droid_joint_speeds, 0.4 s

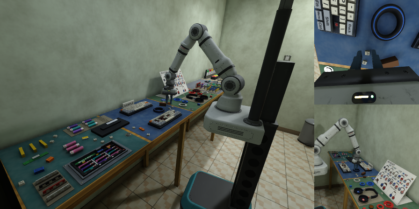R joints 12 37 116 1 27 -109, 517 -99 71, -1 1 -100, 99 11 -1, 25. Torso joints 592. Base. Camera 35 1050 523, 43 -83 -36, -88 -47 3

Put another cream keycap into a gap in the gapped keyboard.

[0.06, 0.11, -0.02, 0.03, -0.11, 0.22, 0.78, 0.000, 0.000, 0.000, 0.000]
